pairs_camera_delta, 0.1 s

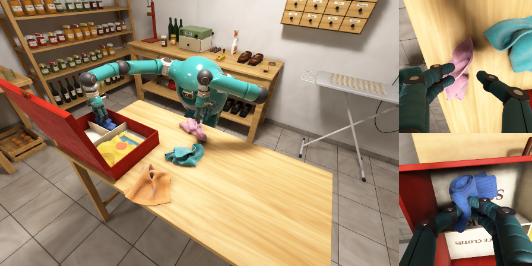R -565 -81 1084, -1 80 60, 86 31 -41, 3, tips 0 -10 145, 12 10 146, -12 9 147. L 12 -73 1003, -5 77 64, -65 46 -61, 35, tips 0 27 145, 12 -25 147, -12 -26 147. Base. Camera 714, 5 -78 -63

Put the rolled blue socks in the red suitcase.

R: position x=+1 y=+0 z=+1 rotation rx=+1.4 ry=-1.0 rz=+1.4 grip=-3 thumb thumb_x=+0 thumb_y=+15 thumb_z=-7 index index_x=+0 index_y=-10 index_z=-4 middle middle_x=+0 middle_y=-13 middle_z=-6 | L: position x=+0 y=+0 z=+0 grip=-1 thumb thumb_x=+0 thumb_y=+0 thumb_z=+0 index index_x=+0 index_y=+0 index_z=+0 middle middle_x=+0 middle_y=+0 middle_z=+0 | base forward=+0 left=+0 turn_left=+0.0
